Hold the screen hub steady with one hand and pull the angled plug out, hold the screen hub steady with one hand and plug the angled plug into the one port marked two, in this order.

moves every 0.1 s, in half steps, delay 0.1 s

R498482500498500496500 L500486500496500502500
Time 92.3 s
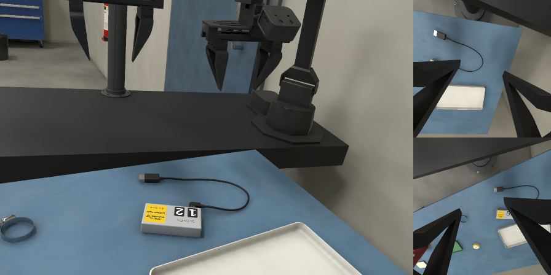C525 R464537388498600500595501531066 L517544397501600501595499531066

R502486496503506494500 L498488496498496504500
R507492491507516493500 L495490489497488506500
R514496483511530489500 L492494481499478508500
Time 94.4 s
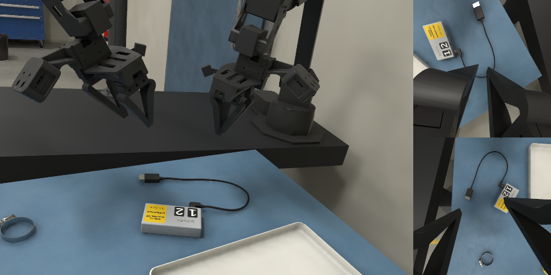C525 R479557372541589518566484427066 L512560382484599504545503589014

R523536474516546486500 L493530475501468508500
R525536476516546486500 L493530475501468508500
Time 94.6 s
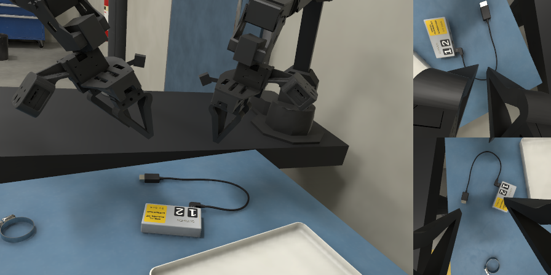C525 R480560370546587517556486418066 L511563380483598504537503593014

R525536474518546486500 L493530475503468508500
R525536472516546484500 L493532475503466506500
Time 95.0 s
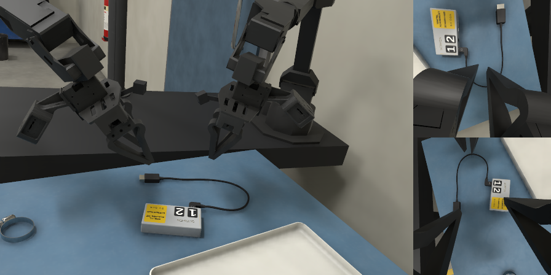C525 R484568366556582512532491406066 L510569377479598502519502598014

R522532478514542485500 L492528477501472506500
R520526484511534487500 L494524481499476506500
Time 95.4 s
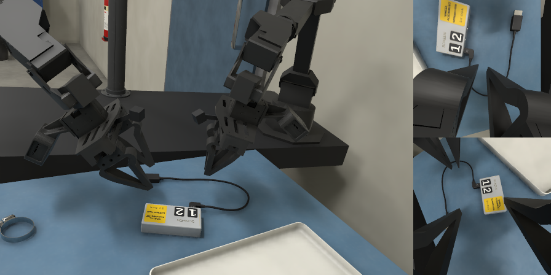C525 R487575362563578504509498400066 L509575373477597500502500600014

hold
R506494501
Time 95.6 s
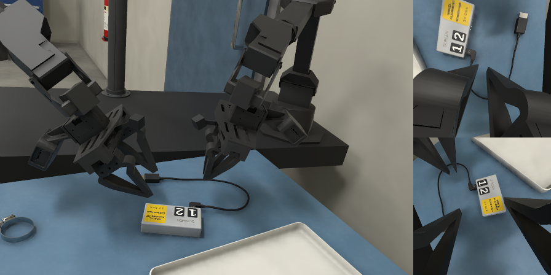C525 R488576362564577502503500400066 L508576373476597499499500600014

hold
hold
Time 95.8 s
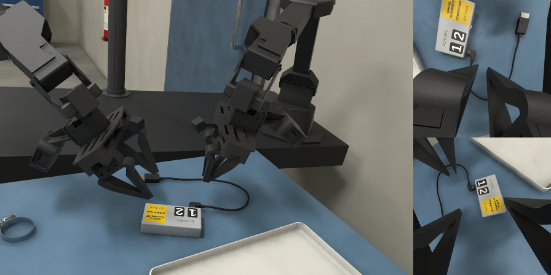C525 R488577362564576501502500400066 L508577373476597500498500600014

hold
R513496489 L498492484496500504500
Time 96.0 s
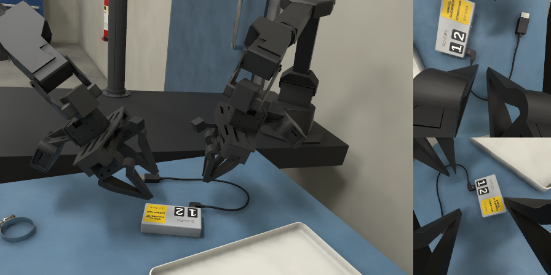C525 R488577362565576501502500400066 L508577373476597500498500600014

R520506478498500496500 L497492474
R529516471 L498496466493500505500
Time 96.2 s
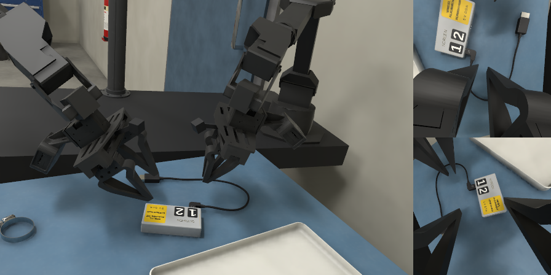C525 R488578362564577502502501400066 L508578372476597500498499600014

R529524469 L498498464493500505500
R531528477498500496500 L499502470493502505500
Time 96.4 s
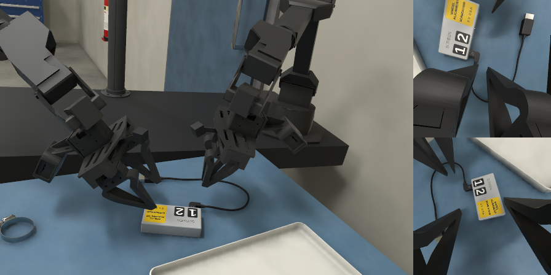C525 R490581360564577502503500400066 L508578370475597500498500600014

R531528487 L499504474
R529518493496498496500 L500508484
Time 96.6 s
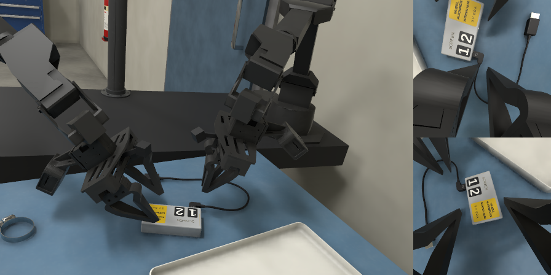C525 R491585358564577502503500400066 L508580369474597499499500600014

R524506496 L499510490496502502500
L501506494
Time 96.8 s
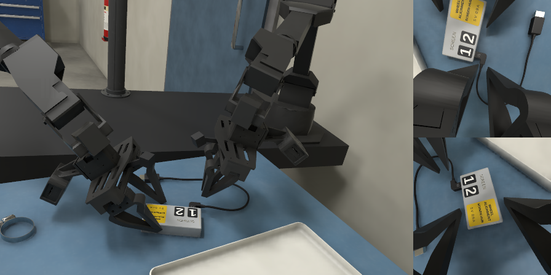C525 R493588358564577502503500400066 L509581368474596499499501600014

R516486500 L500506498
hold
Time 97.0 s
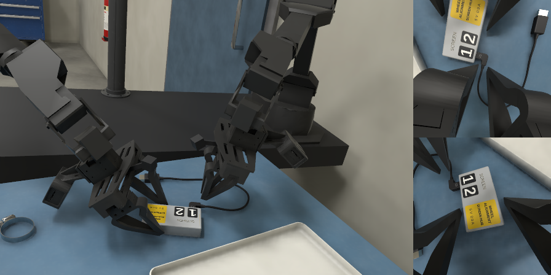C525 R493589358564577502504500400066 L509583367474597498500502600014

hold
hold
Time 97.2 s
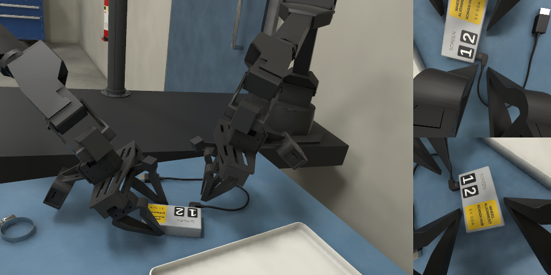C525 R493590358564577502504500400066 L509583367474597499500502600014

R512478497498500496460
R512478497498500496460
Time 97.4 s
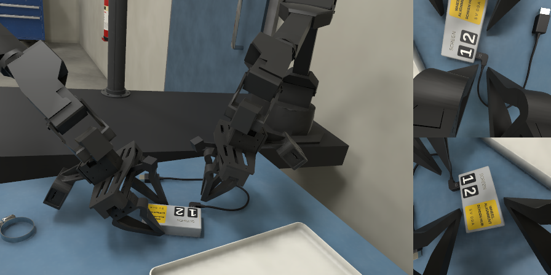C525 R493590358564577502504500400065 L509583367474597499500502600014

R510480499498500496460
R508480497498500496490
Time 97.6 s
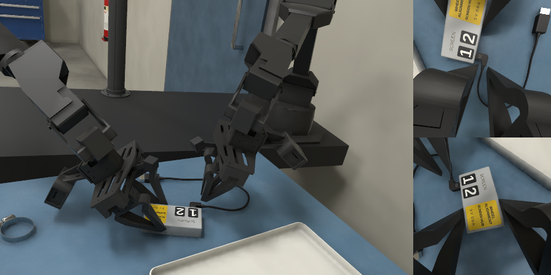C525 R494589358564577502504500400049 L509583368474597499500502600014

R508480497498500496490
R508480497498500496490
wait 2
R504494500500500498500 L496500500
R498508504500500502500 L492508501
R489526509501498506500 L490518503500500502500
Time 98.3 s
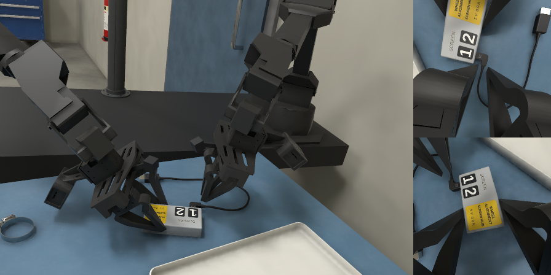C525 R494589358564577502504500400049 L509584367474597498500502600014

R481544512503498510500 L488522503
R476552514505496513500 L488518503
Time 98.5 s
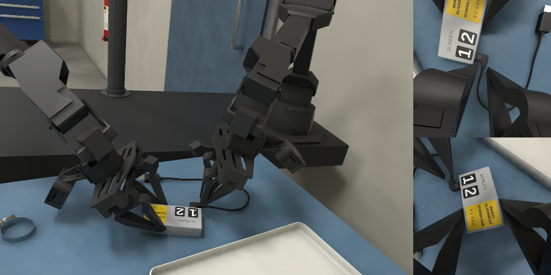C525 R494590358564577502504500400049 L508586368474597499500501600014

R474558515507496515500 L490512501
hold
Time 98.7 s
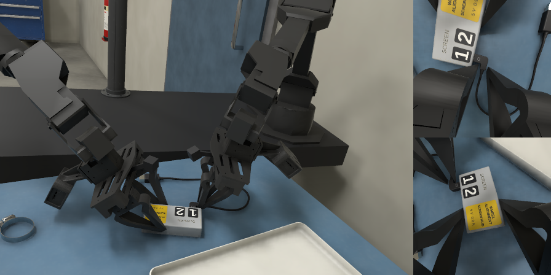C525 R494589358564577502504500400049 L508588368474597499500501600014

hold
hold
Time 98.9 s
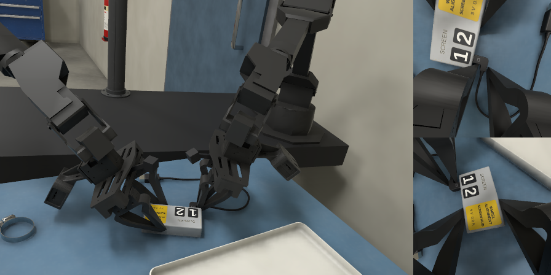C525 R494589358564577502504500400049 L507588368474597499500501600014

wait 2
L496494500500502502486
hold
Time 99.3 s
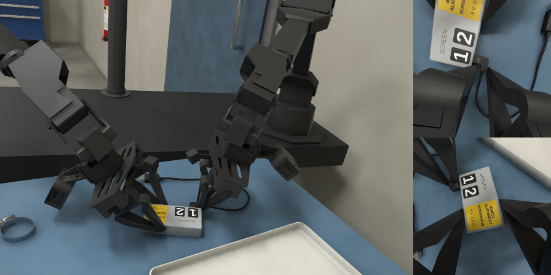C525 R494589358564577502504500400049 L507589368474597499500501600014

hold
hold
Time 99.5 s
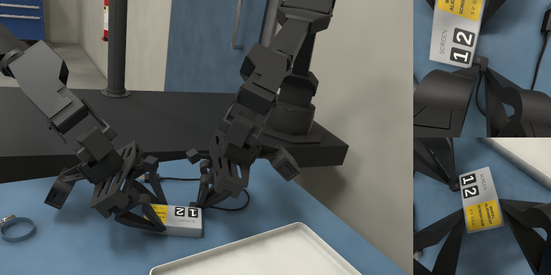C525 R494589358564577502504500400049 L507589368474596499500501600008

R473558511505498515500 L492492503
R470558501505500515500 L487488511500504502500
R469556491505504515500 L480486518
R466554478505506513500 L475482526502506502500
R463554470505508513500 L470480533502508502500
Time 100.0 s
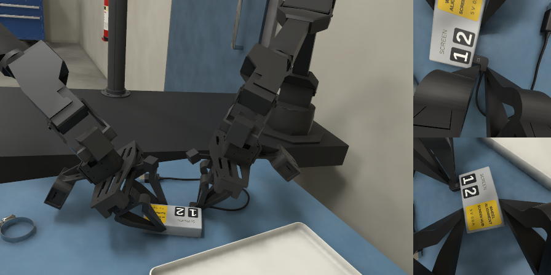C525 R494589358564577502504500400049 L507589368473596499500501600008

R460552460505510513500 L466478539502510502500
R459552453505512513500 L463476544502512502500
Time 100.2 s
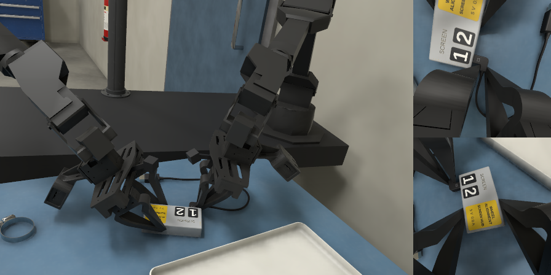C525 R494589358564577502504499400049 L507589368473596499499500600008

R457552447505514513500 L459474544502514500500
R457552445 L460474536
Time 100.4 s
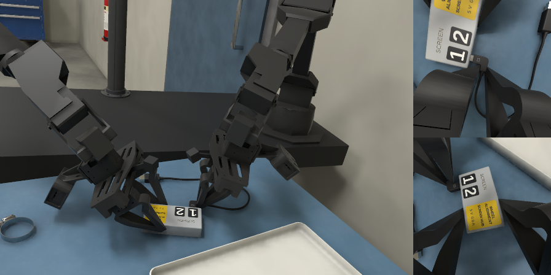C525 R494589358564577502504499400049 L507589370473596501500499600008

hold
R462552464505510513500 L503466494491496505500
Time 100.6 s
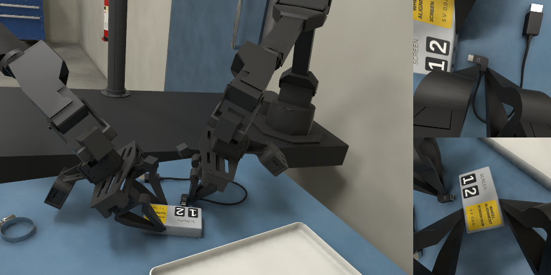C525 R494589358564577502503500400049 L503589375474597504505497600008

R468556497505502515500 L516458484487488505500
R472558513505498515500 L518452478483486506500
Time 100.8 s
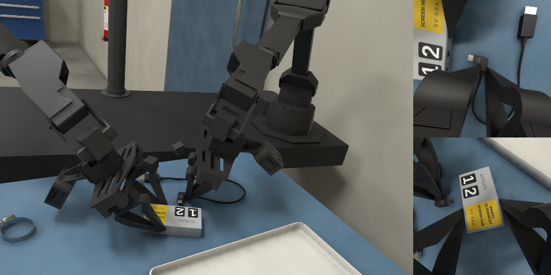C525 R494589358564577502503500400049 L502590375474597505506497600008

R472558515505496515500 L514452479
L508458485
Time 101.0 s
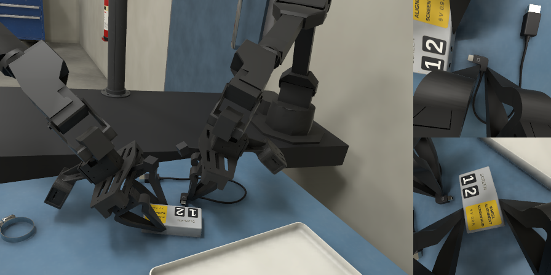C525 R494590358564577502503500400049 L504589374474596502502499600008

hold
hold
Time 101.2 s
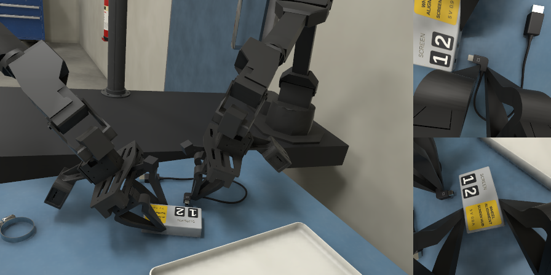C525 R494590358564577502503500400049 L505588373473596499500501600008

L493476489494500503500
L487484487496500502500
L484488484
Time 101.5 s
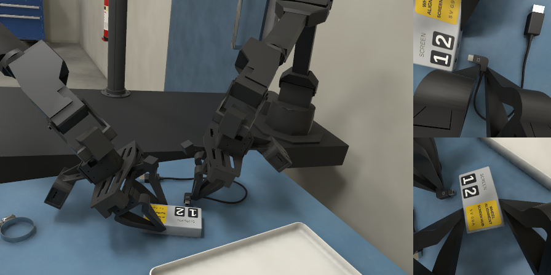C525 R494590358564577502503500400049 L505588373473596499500501600008

L480490482
L480490482
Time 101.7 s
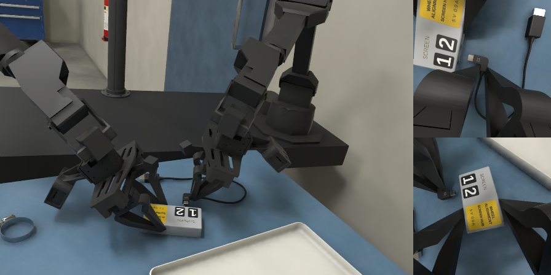C525 R494590358564577502503500400049 L504588372473596499500501600008

L482488482
L486486484
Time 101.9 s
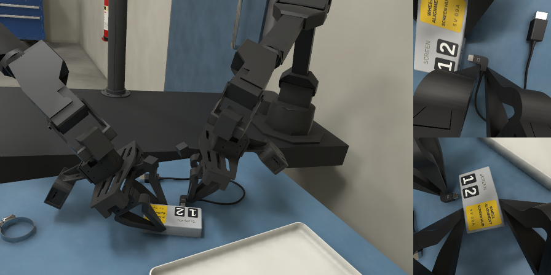C525 R494590358564577502503500400049 L503588372473596499500501600008

L487486487
hold
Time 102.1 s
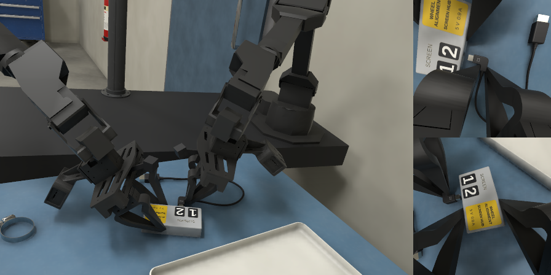C525 R494590358564577502503500400049 L502589371473596499500501600008

L491484491496500502500
hold
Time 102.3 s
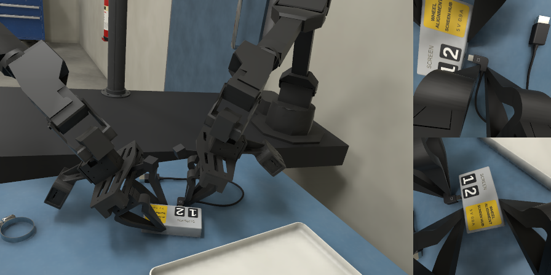C525 R494590358564577502503500400049 L502589371473596499500501600008

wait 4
L495486487
L500486484496502502500
L500486482496504502500
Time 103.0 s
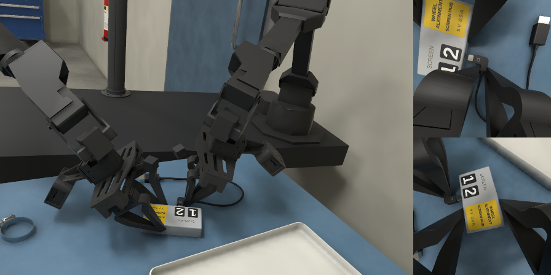C525 R494590358564577502503500400049 L502589371473596499500501600008

L502484480494504501500
hold
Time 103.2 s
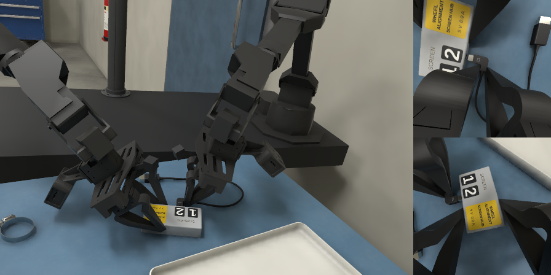C525 R494590358564577502503500400049 L502589370474596499501501600008

hold
L501484486496500502500
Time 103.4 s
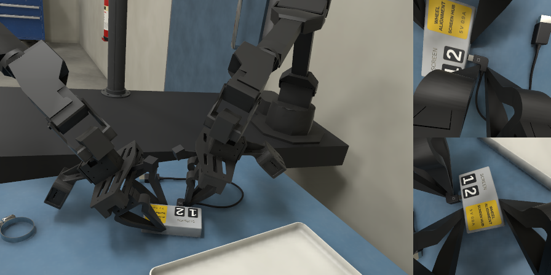C525 R494590358564577502503500400049 L502589370474596499502501600008

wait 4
R475560524507494515500 L508484481496496502500
R477562532506492517500 L513482475494494501500
R480562542506490517500 L519480468494490501500
